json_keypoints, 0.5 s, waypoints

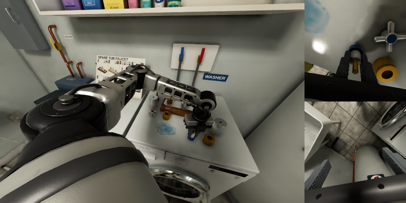R 358 -310 420, 0 0 -100, 0 100 0, 110. L 429 199 35, -1 0 -100, 83 -56 0, 21. Base. Head 55 38. Camera 90 70 474, 46 64 -61, 82 -58 0
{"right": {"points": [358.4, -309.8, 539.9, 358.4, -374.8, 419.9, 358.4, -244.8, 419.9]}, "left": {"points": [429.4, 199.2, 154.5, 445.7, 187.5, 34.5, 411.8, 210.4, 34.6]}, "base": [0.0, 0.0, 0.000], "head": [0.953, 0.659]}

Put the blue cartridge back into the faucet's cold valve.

{"left": {"points": [438.8, 203.8, 187.0, 446.8, 198.2, 67.0, 429.8, 208.8, 67.1]}}
